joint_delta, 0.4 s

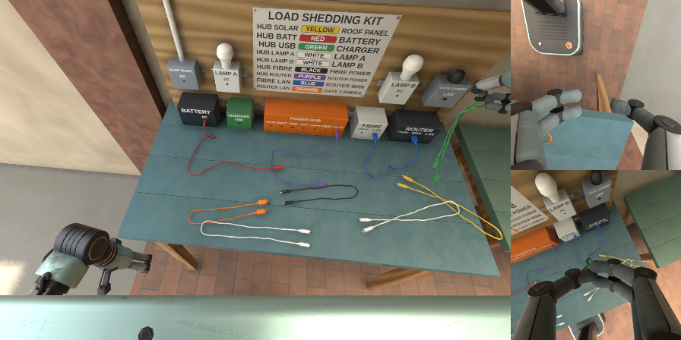R joints 25 59 103 50 -99 124, 539 -519 418, 40 -16 -90, -43 -90 -3, 0, tips 0 -7 131, 12 1 131, -12 2 132. L joints -32 33 119 28 -83 -75, 258 342 77, 0 0 -100, 0 100 0, 36, tips 0 27 129, 12 -26 131, -12 -26 131. Torso joints 910. Base. Head 0 58. Camera 121 -3 817, 52 0 -85, 0 -100 0

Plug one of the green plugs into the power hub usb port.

R497506504505503504501t500520483i500484487m500483486 L496502502501503502501t500500501i500500500m500499500 B504559621 E499499
